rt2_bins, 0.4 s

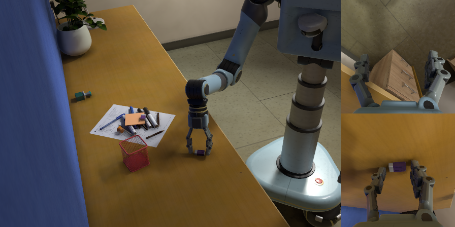R 590 -286 17, 32 16 -93, -29 95 6, 51. L 613 241 82, -5 0 -100, 0 100 0, 104. Camera 1462 111 914, -69 -40 -60, -45 89 -7

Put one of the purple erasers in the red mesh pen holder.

0 129 128 124 128 128 128 129 128 128 128 128 128 128 0
